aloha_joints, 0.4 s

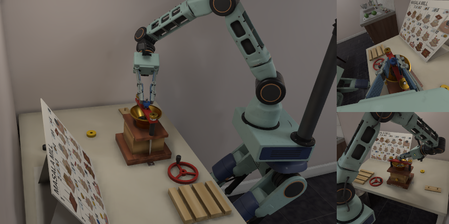R joints 21 33 -10 98 54 91 -140, 489 -3 219, 3 86 -50, 100 -3 1, 23. Torso joints 302. Camera 648 1057 783, -19 -85 -50, -98 16 11
[0.371, 0.579, -0.171, 1.705, 0.949, 1.593, -2.446, 0.17, 0.302]

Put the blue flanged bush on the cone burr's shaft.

[0.375, 0.587, -0.169, 1.710, 0.949, 1.588, -2.458, 0.10, 0.302]
